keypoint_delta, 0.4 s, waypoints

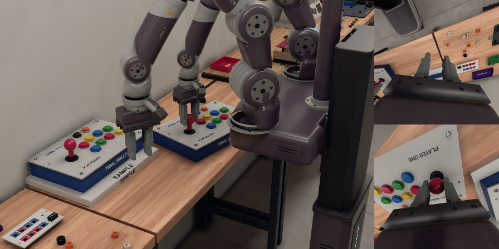R 1 788 1625, 1 100 0, -80 1 -60, 36. L -121 644 1149, 0 100 0, -87 0 -50, 32. Base. Camera 893, 0 44 90, 100 1 0

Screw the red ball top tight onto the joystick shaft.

R501501501501501451495500546 L500500500 B500500500
